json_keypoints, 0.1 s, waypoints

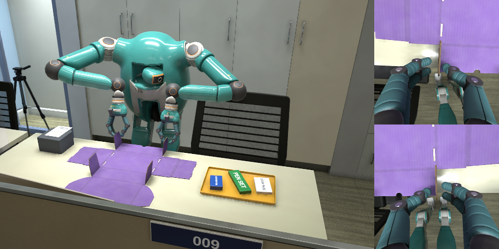R 370 -92 66, 29 4 -96, -6 -100 -6, 20, tips 0 -19 146, 12 18 147, -12 18 147. L 391 157 62, 28 -6 -96, -8 -100 4, 21, tips 0 19 146, 12 -18 147, -12 -19 147. Base. Camera 1747 442 762, -90 -13 -41, -15 99 2
{"right": {"points": [335.8, -97.0, 180.7, 371.6, -71.9, 67.1, 369.0, -112.1, 64.6], "thumb": [0.0, -19.5, 145.7], "index": [11.5, 17.8, 146.6], "middle": [-11.5, 18.1, 146.7]}, "left": {"points": [357.5, 164.4, 176.7, 389.3, 136.5, 62.6, 392.7, 176.8, 60.9], "thumb": [0.0, 19.3, 145.7], "index": [11.5, -18.0, 146.7], "middle": [-11.5, -18.7, 146.9]}, "base": [0.0, 0.0, 0.000]}

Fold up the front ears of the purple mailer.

{"right": {"points": [336.1, -97.4, 180.8, 371.1, -76.7, 66.9, 369.4, -107.6, 64.9], "thumb": [0.0, -14.5, 145.7], "index": [11.5, 12.8, 146.6], "middle": [-11.5, 13.1, 146.7]}, "left": {"points": [357.4, 164.2, 176.7, 389.7, 141.4, 62.4, 392.0, 172.0, 61.0], "thumb": [0.0, 14.3, 145.6], "index": [11.5, -13.0, 146.7], "middle": [-11.5, -12.7, 147.0]}, "base": [0.1, -0.1, 0.001]}
